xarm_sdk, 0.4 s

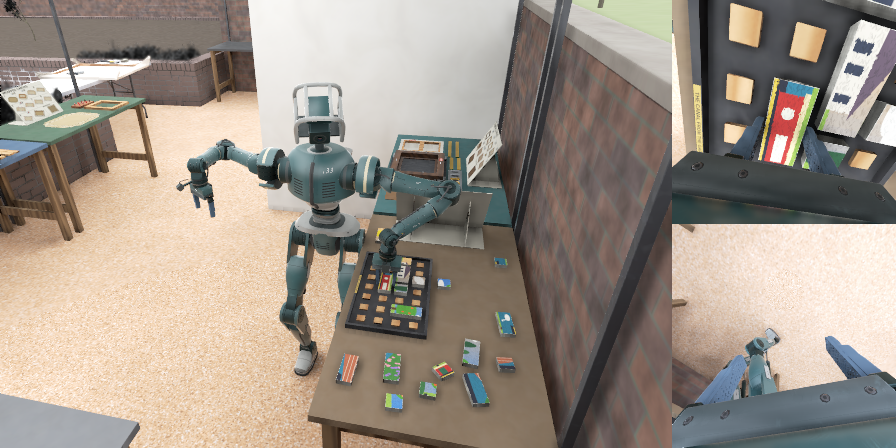R 198 -476 1044, -1 1 -100, -50 -87 0, 110. L 258 334 846, 1 -1 -100, -4 100 -1, 54. Base. Camera 1744 532 1983, -83 -23 -50, -26 97 -1
right.set_servo_cartesian([197.5, -476.0, 1043.9, -179.8, 0.7, -30.0])
right.set_gripper_position(850)
left.set_servo_cartesian([258.0, 333.6, 845.9, -179.4, 0.3, -177.9])
left.set_gripper_position(416)
base.move(0.0, 0.0, 0.0)

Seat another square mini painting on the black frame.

left.set_servo_cartesian([256.4, 343.3, 896.2, -179.4, 0.1, -177.8])
base.move(-0.1, 0.1, 0.0)
